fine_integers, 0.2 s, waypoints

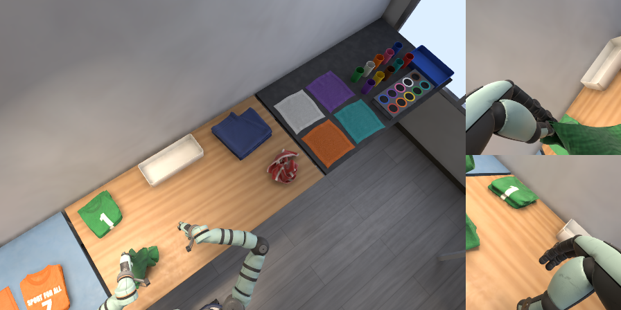R 563 -233 996, -8 16 -98, 99 12 -6, 54, tips 13 7 105, 18 74 106, 3 74 105. L 591 25 1143, 33 -10 -94, -90 27 -34, 0, tips 11 -35 104, 18 -40 105, 3 -41 106. Base. Camera 248 -182 2662, 29 -27 -92, -59 -80 5
56349,-23285,99577,-19757,-22195,-995,5435,1284,703,10485,1763,7357,10558,321,7438,10542,59146,2488,114287,-17347,23303,-4141,0,1072,-3527,10436,1798,-3962,10469,261,-4081,10560,0,0,0

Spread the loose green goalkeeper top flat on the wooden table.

57639,-20714,101527,-18476,-22115,-1618,3791,1384,2203,10284,1763,6457,10458,321,6738,10442,59097,2468,114335,-17339,23304,-4149,0,1822,-7099,8237,1404,-1691,9066,502,-2770,9779,-4,10,1
